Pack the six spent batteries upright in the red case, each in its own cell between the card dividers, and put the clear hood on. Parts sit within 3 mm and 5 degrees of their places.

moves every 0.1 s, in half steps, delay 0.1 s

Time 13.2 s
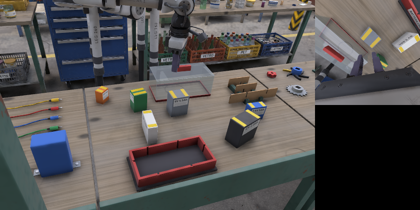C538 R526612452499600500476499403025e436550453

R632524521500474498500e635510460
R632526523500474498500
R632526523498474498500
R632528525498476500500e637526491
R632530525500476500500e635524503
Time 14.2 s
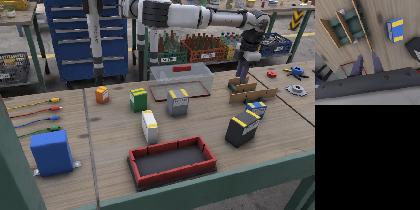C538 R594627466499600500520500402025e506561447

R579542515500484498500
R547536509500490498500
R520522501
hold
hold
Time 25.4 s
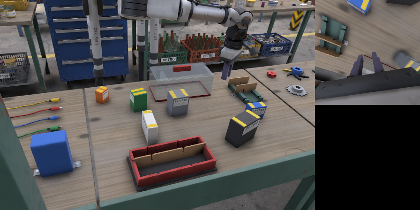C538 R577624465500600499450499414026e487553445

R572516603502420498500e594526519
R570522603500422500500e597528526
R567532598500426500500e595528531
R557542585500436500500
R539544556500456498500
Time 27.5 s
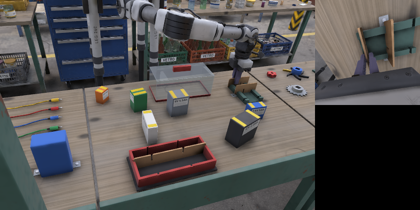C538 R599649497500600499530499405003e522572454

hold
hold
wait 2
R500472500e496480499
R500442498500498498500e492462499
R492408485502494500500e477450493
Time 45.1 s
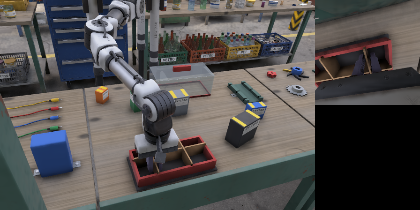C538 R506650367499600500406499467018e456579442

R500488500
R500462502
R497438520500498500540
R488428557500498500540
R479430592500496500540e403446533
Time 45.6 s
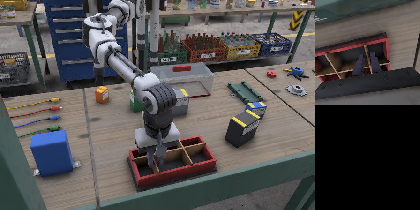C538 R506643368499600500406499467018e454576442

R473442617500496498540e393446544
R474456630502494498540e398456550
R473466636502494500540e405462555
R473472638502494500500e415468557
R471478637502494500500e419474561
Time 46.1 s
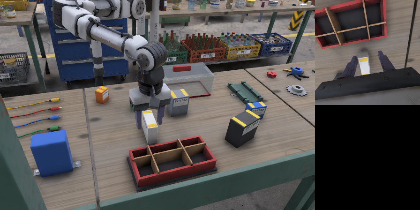C538 R499629396500600498407499463058e429564453

R471482637502494498500e427478562
R472488640504494499500e430482565
R473492638e438486564
R474500630502496500500e447490561
R478510610502494500500e454496552
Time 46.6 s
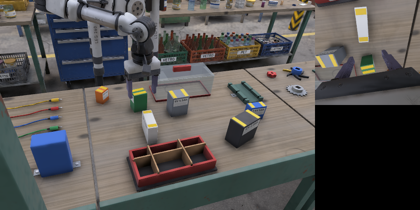C538 R491625434500600499409499458078e407557472

R485518579
R491520547
hold
hold
R500500500
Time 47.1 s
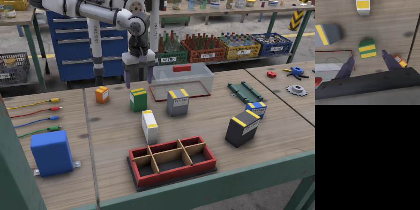C538 R488629449500600499410500456078e403558477

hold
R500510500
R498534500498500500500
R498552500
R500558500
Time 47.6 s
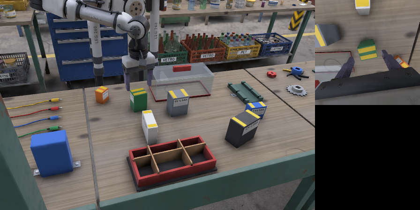C538 R488633449500600499410500456078e403560477

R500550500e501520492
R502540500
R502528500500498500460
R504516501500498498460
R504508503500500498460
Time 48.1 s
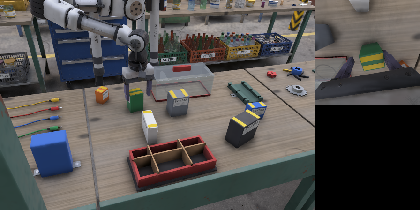C538 R487643448499600499411499455079e403565475

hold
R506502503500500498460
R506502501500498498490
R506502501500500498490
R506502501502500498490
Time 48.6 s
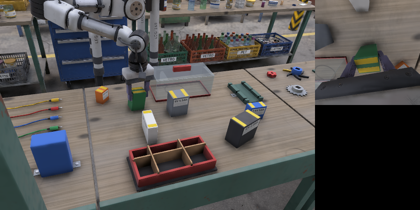C538 R487644449499600498411498455058e403565475

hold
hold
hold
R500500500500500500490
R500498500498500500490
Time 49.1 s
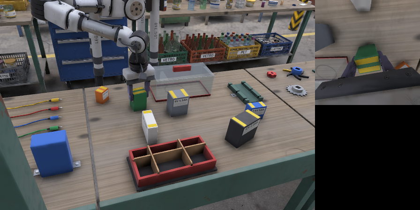C538 R488644449500600499411499455056e403566475

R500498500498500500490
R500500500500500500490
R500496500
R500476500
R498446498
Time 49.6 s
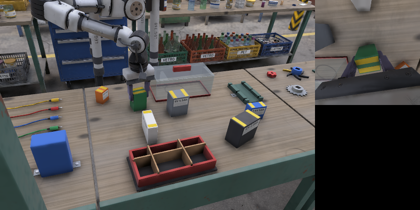C538 R488644449500600499411499455055e403566475

R501416480500490500500e503456508
R504396458500480500500e510452501
R510402427500464500500e523464483
R514422401500452500500e533484464
R517450381500442500500e543500450
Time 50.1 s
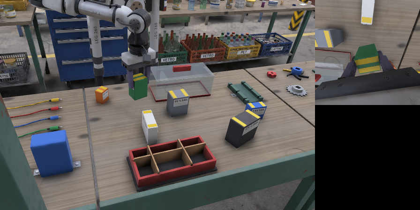C538 R489622438500600499420500440055e405557475

R516468371500438500500e550512442
R517482367498436500500e557516441
R517492367498436500500e561520442
R517502367498434500500e569522441
R517510367498434500500e577520442
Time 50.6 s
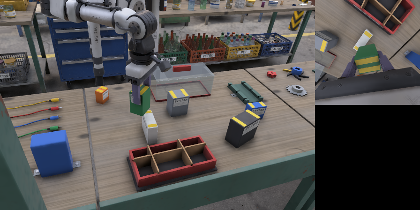C538 R494616406500600500464500407055e419560461

R515518367498436500500e585524443
R514522369498436502500e595526445
R515530377496440501500e598532449
R514536389496446501500e596528461
R509540420498462500500e576524474
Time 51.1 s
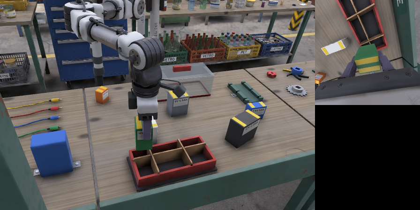C538 R498621373500600500519500402055e441567447

R505536452498478502500
R501522480498490502500
R499508494
hold
hold
R504510503
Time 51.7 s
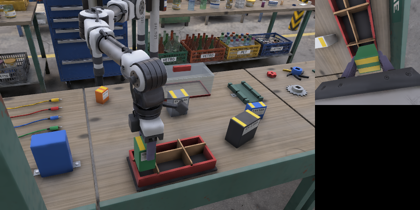C538 R499628364500600500533500406055e453571443

R507524505498500502500
R508536503
R504538503
R500538500
R500538500
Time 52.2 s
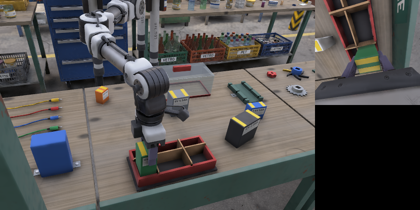C538 R501635365499600499533499406055e453576442

R500532500
R500522500
R500510500
hold
hold
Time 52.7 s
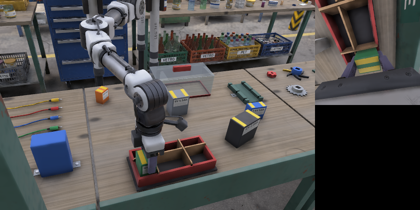C538 R500642365499600499533499406056e453579442

R500502502500500500512
hold
hold
hold
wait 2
R500486498
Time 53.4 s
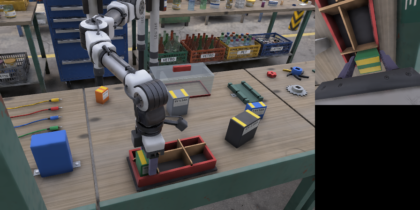C538 R500642365499600499533499406068e453579442

R500460498
R492440513500504500500e479462507
R481436538500510500500e447456517
R462448567500516500500e411464532
R448462596502522498500e389472545
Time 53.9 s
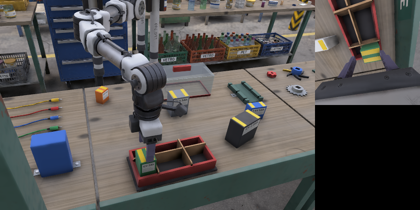C538 R498630370499600498529499404068e448573444

R437478616502526498500e374480563
R434484622502528500500e379480574
R434490626502530500500e390488577
R434494624502530498500e400490583
R434498624502528498500e404492592
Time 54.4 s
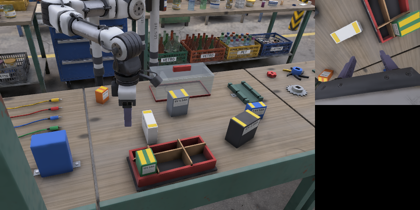C538 R482625399499600498505498400068e419567459

R434502624502528498500e414494597
R436504624502530498500e421494604
R436506622502530500500
R434510622502528500500
R434516622502528498500e442508627
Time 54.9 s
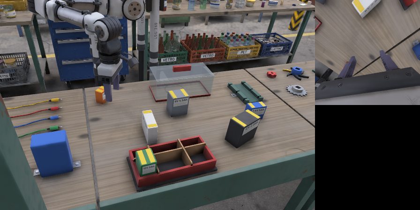C538 R465626430499600498480498402068e396565485

R437520618502528498500e451508632
R442526613502526498500e463506634
R455532591500522500500
R469536560500516500500
R484528530
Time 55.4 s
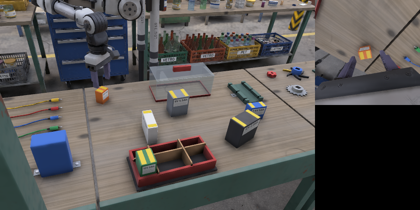C538 R450633457500600498459498409068e385567518

hold
R499504504502500500500
hold
R500500500
R500512500
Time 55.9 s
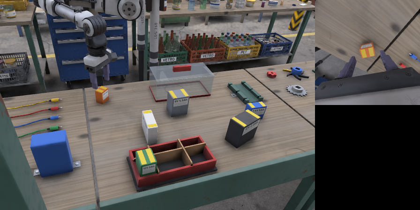C538 R449636459500600499458499409068e384569523

R498532502
R497544504
R498540502
R500528500500500500460
R502514498500500500460
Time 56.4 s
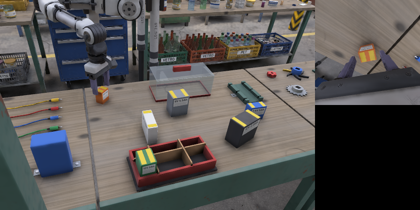C538 R448644459500600499458499409068e384573523

R500504500500500500460
R500500500
R500500500500500500460
R500500500500500500460
R500500500500500500490
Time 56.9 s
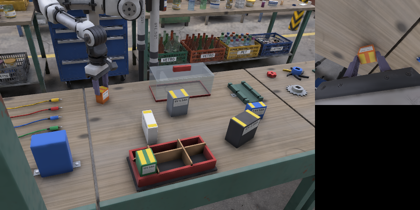C538 R449645459500600499457499409046e384574522

R500500500500500500490
R500500500500500500490
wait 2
R503476494500502500500
R508454483500506500500
R525438453500514500500e510464441
R541436423500522500500e522464400
R552440400500526502500e534466375
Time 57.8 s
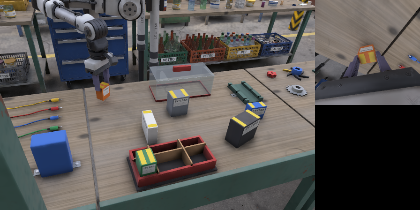C538 R452635453500600499451499413046e384571517

R558448391500528500500e544474373
R560456389500530500500e551474380
R562460388498532500500e558480387
R563464386498532500500e565480394
R563466386498532500500e573482399
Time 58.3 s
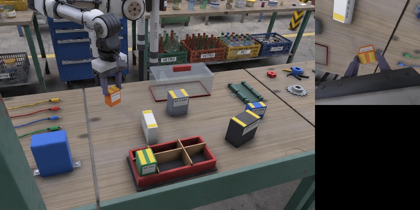C538 R468623425500600499430499428046e396563486

R561470383500532500500e578486406
R561472383498532500500e585488411
R563478382498532500500e593490416
R563484382498532502500e598496423
R558494387498530502500e601504429
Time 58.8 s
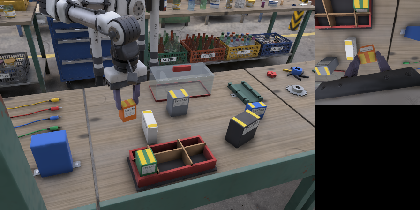C538 R484616396500600500413500451046e417560462

R553504398498528500500e595510441
R536520428498520500500
R518528458498510500500
R504524482498504502500
hold
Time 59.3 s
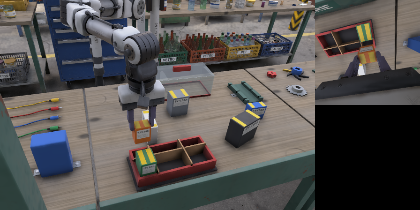C538 R495619377500600499406500467046e438562449

hold
hold
hold
R498514500
R498530500500500498500
R500542500
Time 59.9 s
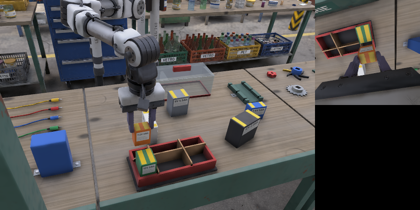C538 R495620377500600499405499467046e438564448

R500540500
R500540500e500514498
R500540502
R500540502
R500540500
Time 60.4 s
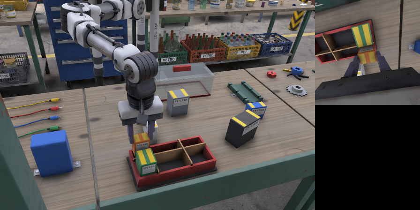C538 R495632377500600499405500467046e437570448

R500540500
R500538500
R500530500
R500522500
R500510500
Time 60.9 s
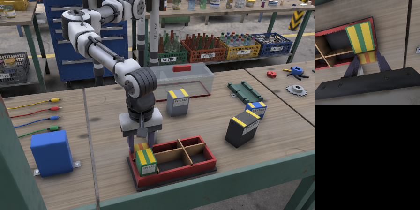C538 R495641377500600499405500467046e438574447

hold
hold
R500502500500500500513
hold
hold
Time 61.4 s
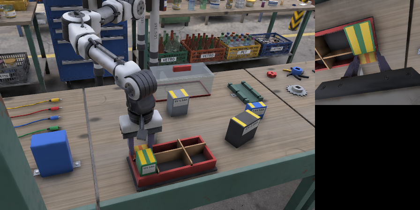C538 R495642377500600499405500467048e438575447

hold
R500488500e502488498
R500466502e500476500
R503446519500500500497e489464507
R507440547500502500500
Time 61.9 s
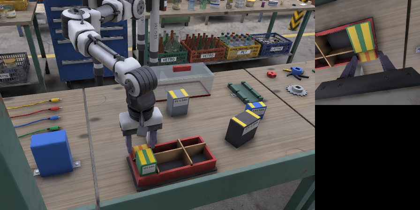C538 R495638377500600499405500467059e438573448

R511444578500504500500
R516456603502506500500
R518474614502508500500e453470532
R519492612502508500500e460478529
R514508591e469492522
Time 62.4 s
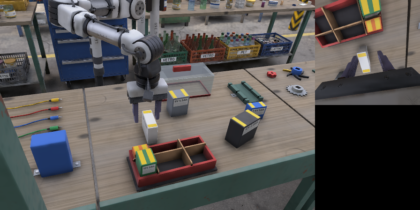C538 R498627400500600498404499472056e427564454

R510522560e482504512
R506524531502502500500
hold
hold
hold
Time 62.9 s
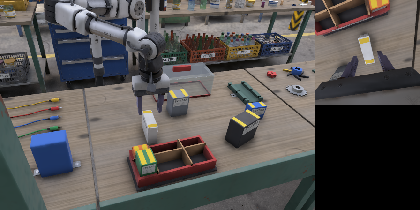C538 R500631410500600498404499474056e422564457

R502522498
R502544498
R502554500
R500548500
R500538500
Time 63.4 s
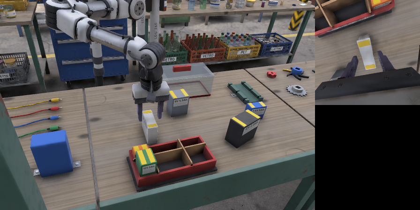C538 R500639410500600499403499474056e423568456

R500528500500500498460
R500518500500500498460
R500508500500500500460
hold
R500500500500500500460
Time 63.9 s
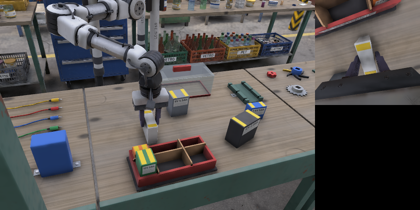C538 R500645410500600499404500474035e423572456

R500500500500500500490e500494500
R500500500500500500490e500492500
R500500500500500500490
hold
hold
R500472498500498500500
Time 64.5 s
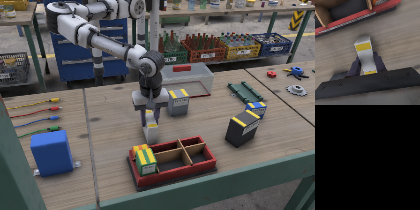C538 R500645410500600499404500474034e423571456

R503444494500490500500
R509416481500468500500
R515408468500446500500e526460489
R520418456500432500500e532468484
R520436456500428500500e535480483
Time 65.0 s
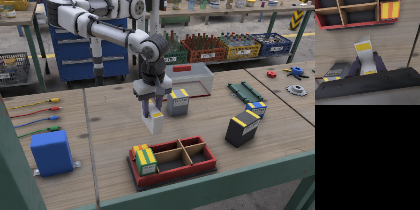C538 R502629406500600500414500449034e425565455

R520452456500426498500e535492481
R520462456498424498500e535498481
R523468455498424500500e537500481
R520472456498424500500e541498480
R522476457498426500500e541498482
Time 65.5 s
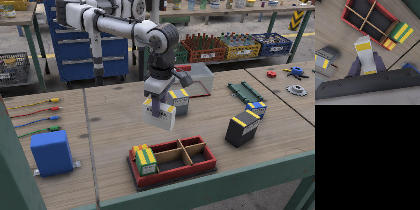C538 R508618394500600500464500407034e434563450

R520482458498426500500e541502482
R520490460498428500500e541502483
R517500462500434500500e538508485
R512512473500452500500e528508490
R508520485498472500500
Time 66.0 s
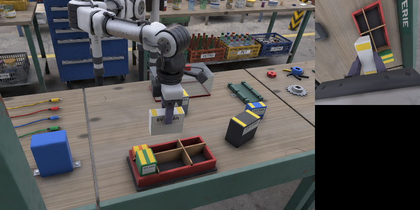C538 R513616384500600500525500403034e445564446

R503514494498488500500
R500502498
hold
hold
R500512502
R502528502
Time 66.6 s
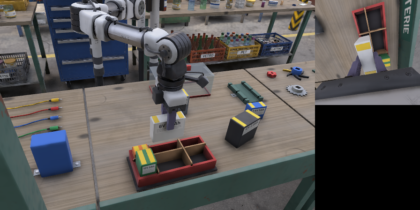C538 R513620383500600499533499405034e447566445

R500538502
R500536502
R498536502
R500536500
R500536500e500518498
